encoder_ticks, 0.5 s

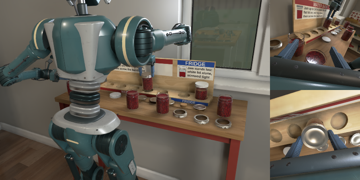R joints 88 15 -100 81 -97 76 -112, 517 -30 133, 12 0 -99, 0 -100 0, 70. L joints -35 48 31 88 140 -74 79, 335 429 130, 59 -79 -17, -80 -59 -1, 88. Torso joints 474. Base. Camera -656 -590 531, 82 45 -36, 47 -88 -5
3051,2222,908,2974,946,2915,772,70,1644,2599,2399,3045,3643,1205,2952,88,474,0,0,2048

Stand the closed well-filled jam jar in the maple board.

3048,2226,905,2985,940,2912,780,61,1644,2599,2399,3045,3643,1205,2952,88,474,0,0,2048
